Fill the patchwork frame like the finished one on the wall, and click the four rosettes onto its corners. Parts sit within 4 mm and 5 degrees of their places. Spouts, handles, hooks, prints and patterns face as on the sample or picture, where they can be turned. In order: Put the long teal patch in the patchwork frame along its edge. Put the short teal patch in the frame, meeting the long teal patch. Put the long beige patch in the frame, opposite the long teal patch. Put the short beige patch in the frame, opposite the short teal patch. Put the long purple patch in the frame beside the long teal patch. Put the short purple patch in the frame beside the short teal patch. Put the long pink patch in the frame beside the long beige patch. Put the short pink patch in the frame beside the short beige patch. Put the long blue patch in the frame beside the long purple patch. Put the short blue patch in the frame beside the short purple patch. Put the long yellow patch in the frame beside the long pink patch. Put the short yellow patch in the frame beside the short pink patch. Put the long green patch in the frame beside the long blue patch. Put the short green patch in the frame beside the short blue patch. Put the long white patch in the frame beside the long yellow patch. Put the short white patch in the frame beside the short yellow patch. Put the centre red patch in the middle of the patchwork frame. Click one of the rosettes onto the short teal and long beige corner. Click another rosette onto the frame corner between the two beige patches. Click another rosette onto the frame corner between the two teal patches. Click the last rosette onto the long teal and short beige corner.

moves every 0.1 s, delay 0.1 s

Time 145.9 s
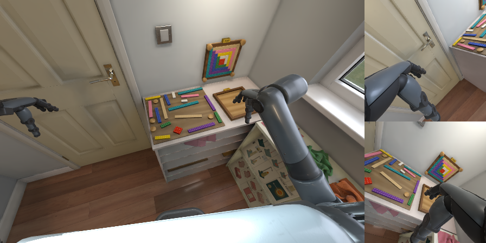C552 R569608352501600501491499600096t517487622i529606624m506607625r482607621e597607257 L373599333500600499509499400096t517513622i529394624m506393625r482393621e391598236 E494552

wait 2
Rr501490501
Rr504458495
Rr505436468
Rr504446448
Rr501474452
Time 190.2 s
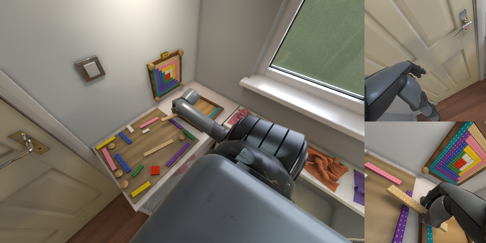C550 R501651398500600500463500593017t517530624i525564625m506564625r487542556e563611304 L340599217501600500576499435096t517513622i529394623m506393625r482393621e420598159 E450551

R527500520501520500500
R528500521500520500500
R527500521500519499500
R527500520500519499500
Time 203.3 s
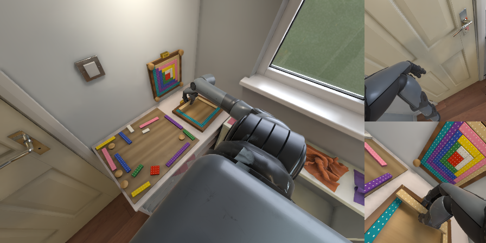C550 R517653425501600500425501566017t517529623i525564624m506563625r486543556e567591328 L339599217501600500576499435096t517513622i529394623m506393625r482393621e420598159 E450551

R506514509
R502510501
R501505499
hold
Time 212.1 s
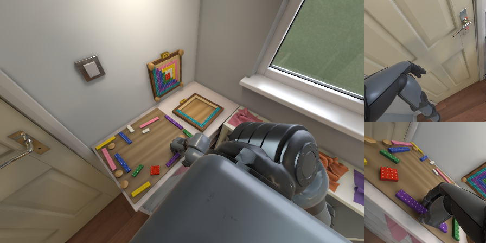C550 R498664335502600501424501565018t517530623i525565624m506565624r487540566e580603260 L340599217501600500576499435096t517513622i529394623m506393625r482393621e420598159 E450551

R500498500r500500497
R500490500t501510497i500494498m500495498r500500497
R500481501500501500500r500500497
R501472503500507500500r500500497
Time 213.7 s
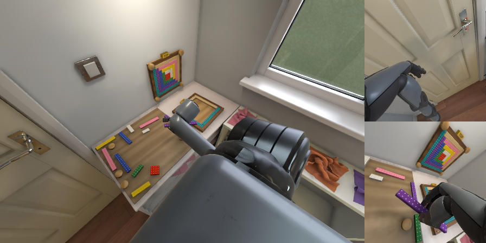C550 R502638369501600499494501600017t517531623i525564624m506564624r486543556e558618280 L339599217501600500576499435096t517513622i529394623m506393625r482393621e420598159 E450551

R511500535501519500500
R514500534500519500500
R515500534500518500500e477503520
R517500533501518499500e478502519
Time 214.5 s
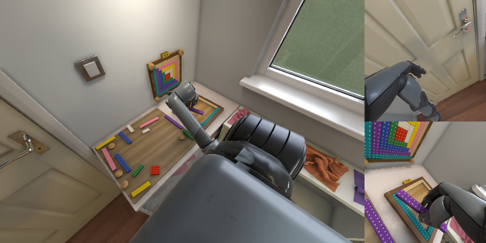C550 R517638397500600499548501588017t517531623i525564624m506564624r486543556e542619299 L340599217501600500576499435096t517513622i529394623m506393625r482393621e420598159 E450551

R519508527500517499500
R513512518501513500500
R506514508501507500500
R502510502
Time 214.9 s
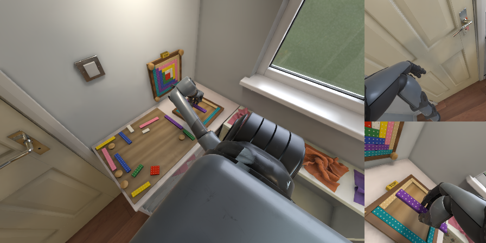C550 R523643405500600499564501577017t517531623i525564624m506564624r486543556e539617305 L340599217501600500576499435096t517513622i529394623m506393625r482393621e420598159 E450551

R501505500500501500500
R500502500
hold
hold
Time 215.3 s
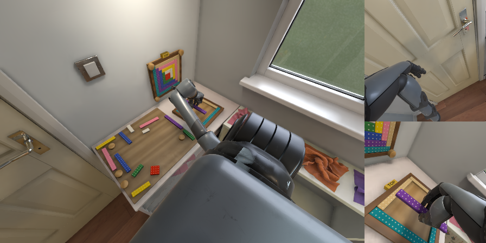C550 R523645406500600499565501576017t517531623i525564624m506564624r486543556e538617305 L340599217501600500576499435096t517513622i529394623m506393625r482393621e420598159 E450551

hold
hold
R500502500 L500502500
R500509500e502509500 L500509500e500509500
R500518500e502518500 L500517500e500518500
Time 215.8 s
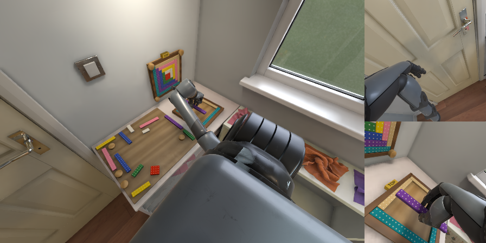C550 R523645406500600499565501576017t517531623i525564624m506564624r486543556e538617305 L339599217501600500576499435096t517513622i529394623m506393625r482393621e420598159 E450551

R501523500e501522499 L500523500e500522500
R500523500e500521499 L500523500e501522500
R500521500e500521499 L500522500e501521500
R500515500e500519500 L500515500e498518500
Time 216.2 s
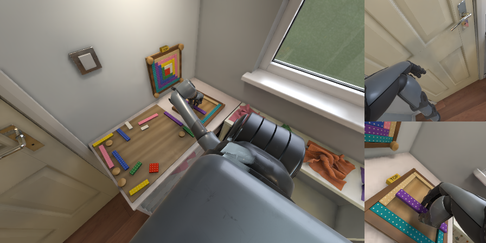C550 R523646406500600499565501576017t517531623i525564624m506564624r486543556e539617305 L340600217501600500576499435096t517513622i529394623m506393625r482393621e420599159 E450551

R501507500e500511500 L500507500
R500501500
hold
hold
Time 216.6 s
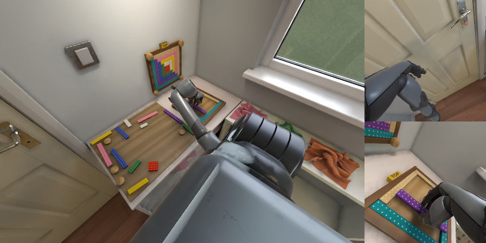C550 R523645406500600499565501576017t517531623i525564624m506564624r486543556e539617305 L339599217501600500576499435096t517513622i529394623m506393625r482393621e419598159 E450551

hold
R500504500 L500500500
R500507499499500499500
R500508499
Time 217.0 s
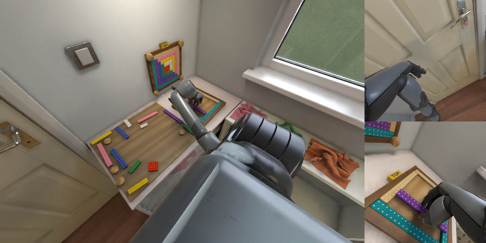C550 R523646406500600499565501576017t517531623i525564624m506564624r486543556e539617305 L339599217501600500576499435096t517513622i529394623m506393625r482393621e420598159 E450551

R500507500
R500506500
R500506500
R500505500
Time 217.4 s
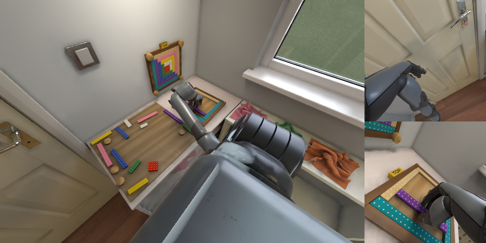C550 R523649406501600498565501576017t517531623i525564624m506564624r486543556e538617305 L339599217501600500576499435096t517513622i529394623m506393625r482393621e420598159 E450551

R500504500t500508498i500496499m500496499
Rt500503500i500499500m500499500
Rt500499500i500501500m500501500
Rt500499500i500501500m500501500
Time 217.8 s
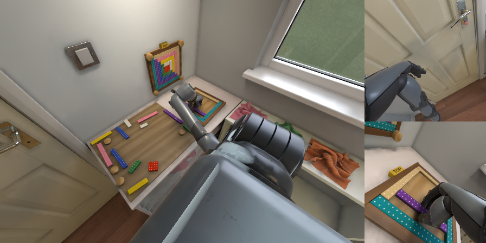C550 R523650406501600498565501576019t516529624i525565624m506565625r486543556e538617304 L339599217501600500576499435096t517513622i529394623m506393625r482393621e420598159 E450551

Rt500498500i500502500m500502500
Ri500502500m500502500
hold
Rt500498500r500499503
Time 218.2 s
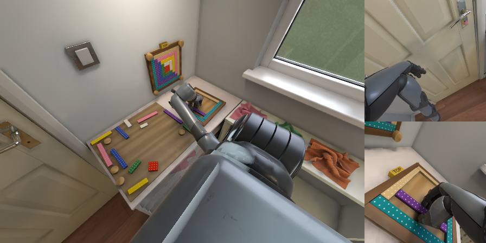C550 R523650406501600498565501576023t516528624i525567624m506567625r486543556e538617304 L339599217501600500576499435096t517513622i529394623m506393625r482393621e420598159 E450551

R500500500499500501500m500501500r500499505
R501498500495501504500r500499505
R502496501491501508500r500499505
R500495501490501510500r500499505
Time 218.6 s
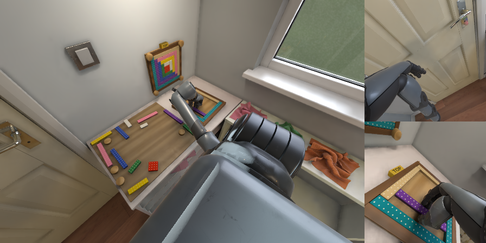C550 R523649405495599491565510575025t516526624i525568624m506568625r487542562e537617307 L339599217501600500576499435096t517513622i529394623m506393625r482393621e420598159 E450551

R499495499491502509500r500499504
R496496496494501505500r500499503
R494499493
R493500491
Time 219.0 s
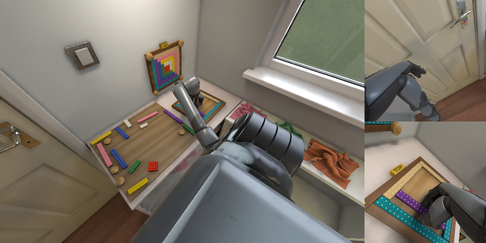C550 R521648403486597483565523573025t516526624i525568624m506568625r487540566e535616308 L339599217501600500576499435096t517513622i529394623m506393625r482393621e420598159 E450551

R493500491
R494500494
R497500496
hold
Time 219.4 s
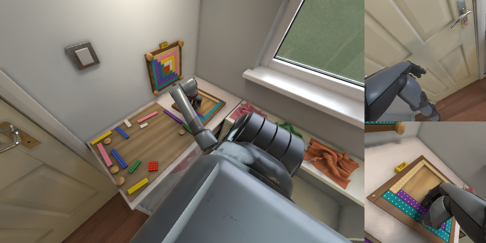C550 R519648401486598483565522573025t516526624i525568624m506568625r487540566e534617306 L339599217501600500576499435096t517513622i529394623m506393625r482393621e420598159 E450551

hold
R501501501
R503501503
R503500503
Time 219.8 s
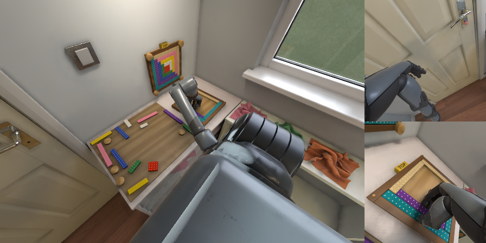C550 R520648401486597483565522573025t516526624i525568624m506568625r487540566e534617307 L339599217501600500576499435096t517513622i529394623m506393625r482393621e420598159 E450551

hold
hold
R500500500
R500498500
R499491500
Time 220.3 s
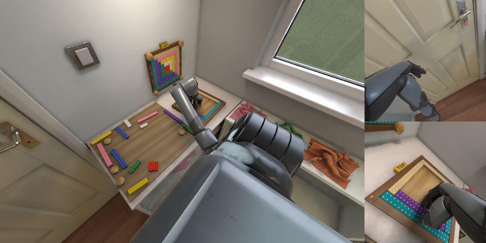C550 R520648402486597483565522573025t516526624i525568624m506568624r487540566e534617307 L339599217501600500576499435096t517513622i529394623m506393625r482393621e420598159 E450551

R496483499501501500500
R484480493504501497500
R469482486506500495500t501498500i500502500m500502500e492502494
R458489482507500494500e488503492
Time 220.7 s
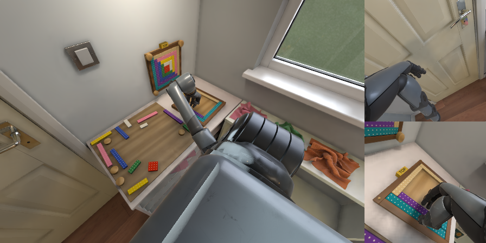C550 R515641400489598487566518573025t516526624i525568624m506568625r487540566e532617307 L339599217501600500576499435096t517513622i529394623m506393625r482393621e419598159 E450551

R453496481507501494500e484503491
R454501482506501494500t500499500
R460505484505500495500
R473509488504500497500
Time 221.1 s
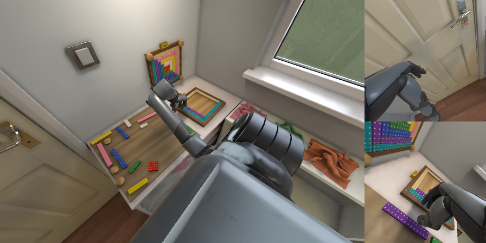C550 R494640392499600497568503574029t517524624i526570624m506570625r487540566e525618303 L339599217501600500576499435096t517513622i529394623m506393625r482393621e420598159 E450551

R486511493503500498500
R495509497
R499504500
R500502500
